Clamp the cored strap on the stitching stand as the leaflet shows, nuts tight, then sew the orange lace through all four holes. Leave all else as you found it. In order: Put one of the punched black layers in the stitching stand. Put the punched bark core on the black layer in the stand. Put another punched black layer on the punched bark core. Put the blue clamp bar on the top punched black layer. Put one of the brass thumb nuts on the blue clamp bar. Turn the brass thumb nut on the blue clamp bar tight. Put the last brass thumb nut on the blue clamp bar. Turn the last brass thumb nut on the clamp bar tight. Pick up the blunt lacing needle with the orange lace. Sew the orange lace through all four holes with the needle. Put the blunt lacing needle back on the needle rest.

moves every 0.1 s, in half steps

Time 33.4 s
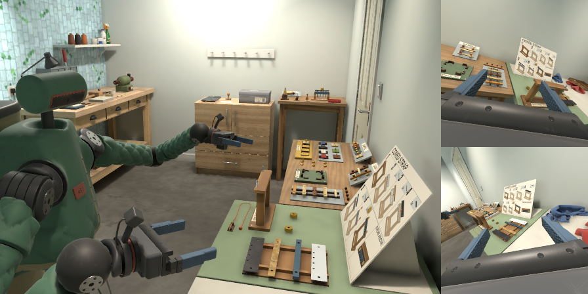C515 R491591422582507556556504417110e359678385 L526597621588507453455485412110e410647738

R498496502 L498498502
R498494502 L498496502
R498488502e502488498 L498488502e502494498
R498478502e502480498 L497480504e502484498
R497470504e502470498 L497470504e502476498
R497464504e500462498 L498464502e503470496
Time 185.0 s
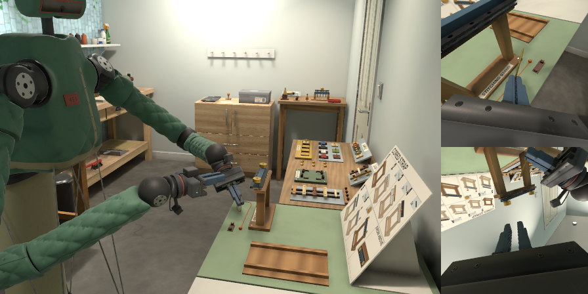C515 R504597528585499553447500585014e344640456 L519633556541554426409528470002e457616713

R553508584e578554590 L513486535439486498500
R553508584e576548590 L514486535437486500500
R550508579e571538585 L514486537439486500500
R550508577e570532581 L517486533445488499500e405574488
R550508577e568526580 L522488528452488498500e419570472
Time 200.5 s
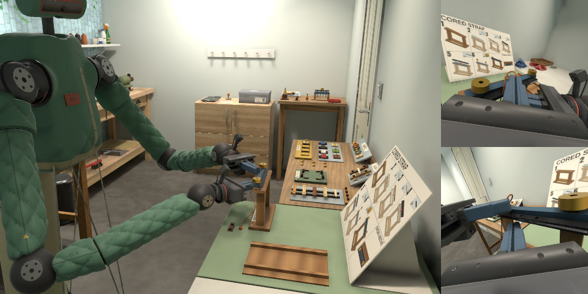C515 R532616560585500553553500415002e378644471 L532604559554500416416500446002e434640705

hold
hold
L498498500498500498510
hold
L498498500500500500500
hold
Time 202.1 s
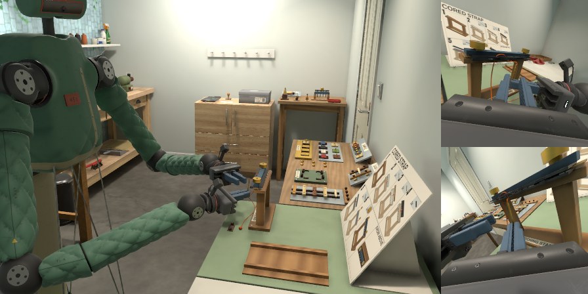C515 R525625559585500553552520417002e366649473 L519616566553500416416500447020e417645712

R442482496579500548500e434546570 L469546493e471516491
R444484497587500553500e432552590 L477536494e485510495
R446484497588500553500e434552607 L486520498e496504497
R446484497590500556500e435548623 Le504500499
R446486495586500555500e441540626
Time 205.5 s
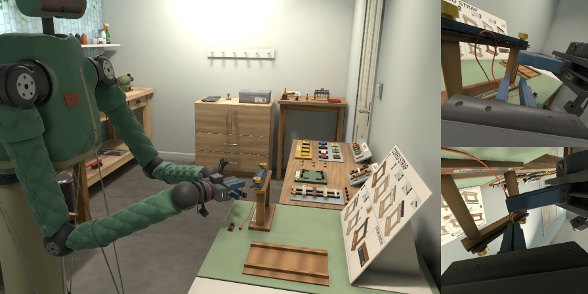C515 R520614556584500554446500584002e361666551 L519625555554500416416500446020e417650701

hold
L498498500500500500480
hold
hold
hold
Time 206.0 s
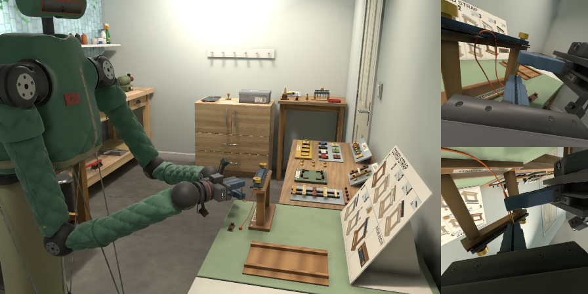C515 R520614556584500554446500584002e361666551 L520626555554500416416500446002e417650701

hold
hold
R496498499500502500510
hold
hold
R498496498
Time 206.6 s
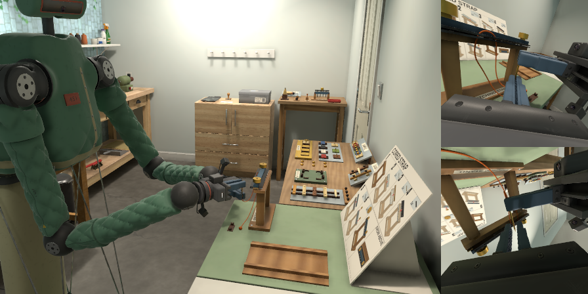C515 R520614556585500553447500585012e361666552 L520625555553500416416500447002e417650701

R495496495
R486494489
R485488483 L500498498
R498472477 L505498497
R514460474 L515498494
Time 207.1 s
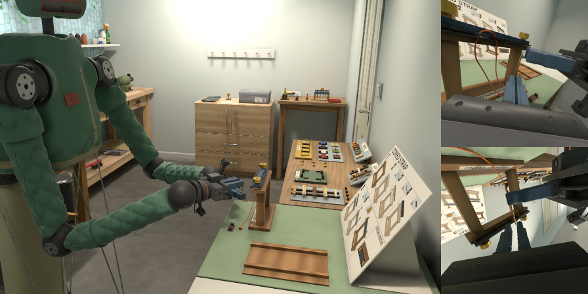C515 R518611553585500553447500585012e361666550 L520626555554500416416500446002e418650701

R526458478 L532498491
R535460486 L540498488
R538474502 L536498490
R536484514 L528494492
R528492517 L513492496
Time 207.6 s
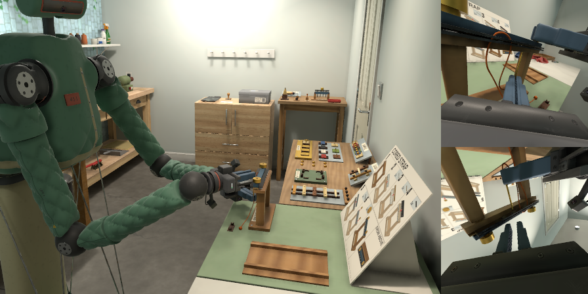C515 R528604552585501553447500585012e373663549 L530626553553500416416500447002e426646699

R518494513e524494500 L503492496
R507496505
hold
hold
hold
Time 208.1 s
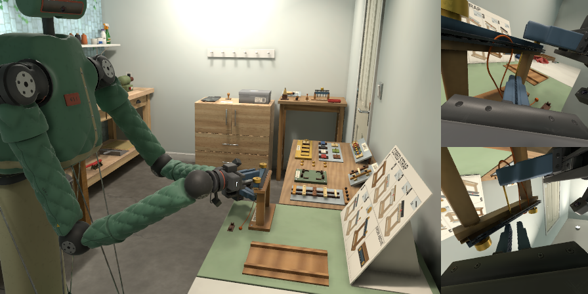C515 R531604554585500553447500585012e375663549 L530625552554500416416500446002e427646698

hold
L496492499
L496486499
L496484499
L496484499
L498488498
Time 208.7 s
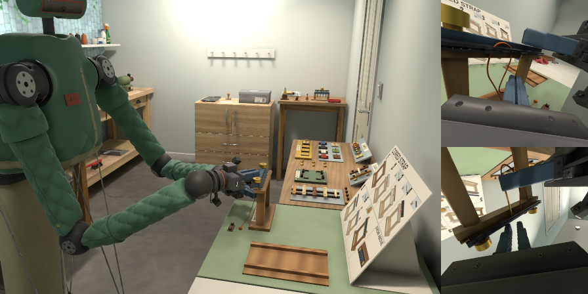C515 R531604554585500553447500585012e376663549 L530623553554500416416500446002e427646698

hold
hold
L496496499
hold
L496490499
L498482498
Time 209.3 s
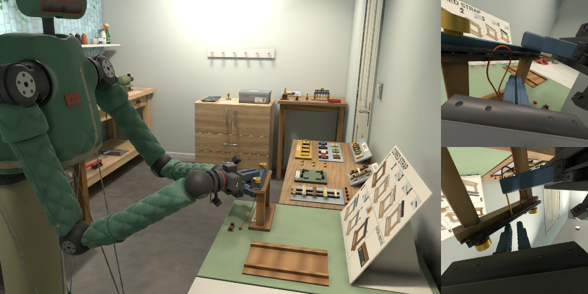C515 R531604554585500553447500585012e376663549 L530622553554500416416500446002e427646698

L498474498
L496470497
L496472497
L496478497
L498488500
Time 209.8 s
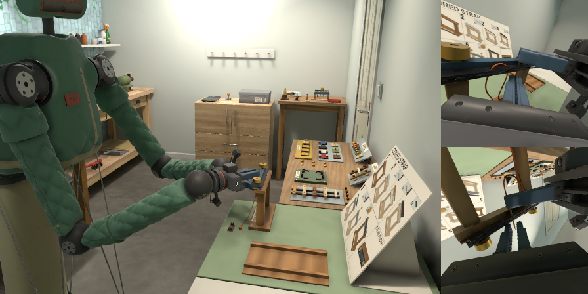C515 R531604554585500553447500585012e376663549 L530616553554500416416500446002e428647697

L498494500
hold
R498496500502500498488 L496496497
hold
R496498499500500500500
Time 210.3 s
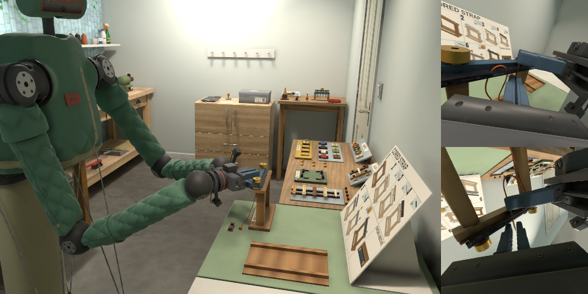C515 R531604554585499553447500585002e375663549 L530615553554500416416500446002e428647696

hold
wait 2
L498498498500500500510
hold
hold
L498496500
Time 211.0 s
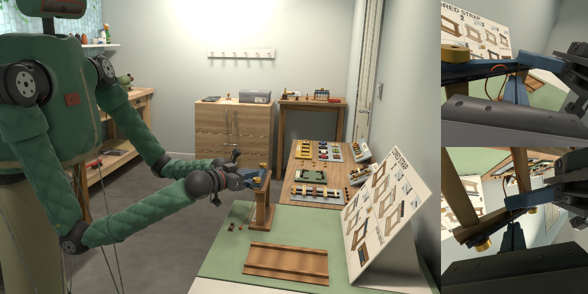C515 R531604554585500553447500585002e375663549 L530616553553499415415500447002e428647697

L498496500502500500500
hold
hold
hold
R498490498 L493498505
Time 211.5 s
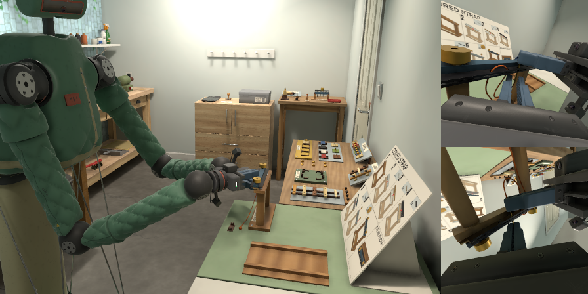C515 R531604554585500553447500585002e375663549 L530615553553500415415500447012e428646697

R498478498e515498480 L485498516
R498464500e519496469 L477494529500500500508e496488536
R496456497 L468488535e489488545
R496456499498500498500 L465474531e485496530
R494466499495500495500 L466458511e487506504
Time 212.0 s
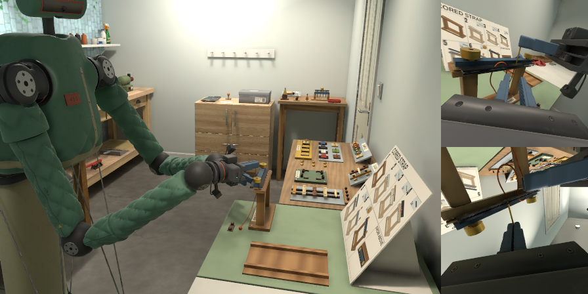C515 R531595554585500553447501585002e379662545 L524613560553500415415500447020e423646704

R492472497477502482500 L468444497e494510485
R487472496451506464500 L467438489
R478472496431508450500 L466438486
R476474500422508444500e479500385 L465438488
R476476500422508443500e481492373 L471448491
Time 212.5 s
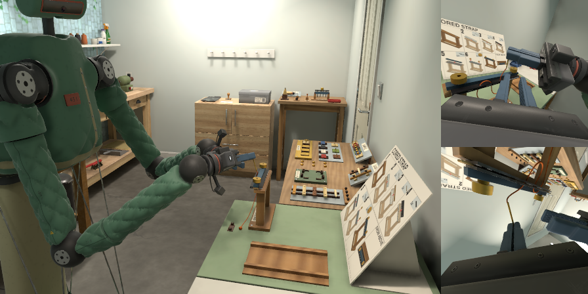C515 R527589554587495550461556573002e376663527 L516598558553500415415500447020e420650698

R478476500422508443500e485484368 L479458494
R478476500424508445500e492474365 L487476496
R477476502424508445500e495462357 L492488499
R475478502422508444500e500450352
R475480502420508444500e507438349
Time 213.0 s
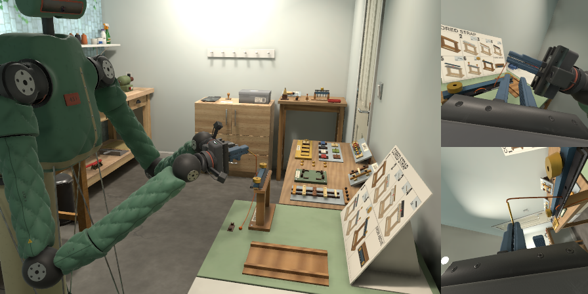C515 R522583554585485550509599513002e372655491 L513592558553500415415500447020e420650696

R480498499418508446500e509426349
R487524494415508449500e508414353
R493546491414508455500e506418375
R498558489412508459500e504438414
R500562488413508461500e498466453 L501498496
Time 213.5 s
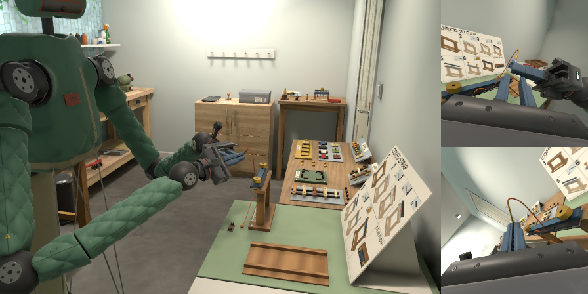C515 R519591552583489555548565441002e372637459 L513592557553500415415500447020e420650696

R500562488413508461500e492484476 L506496491
R499556492422508467500e491498492 L509496485
R499546492436506471500e491506503 L509496481
R499528494459504481500e497506506 L509496485
Re502502502
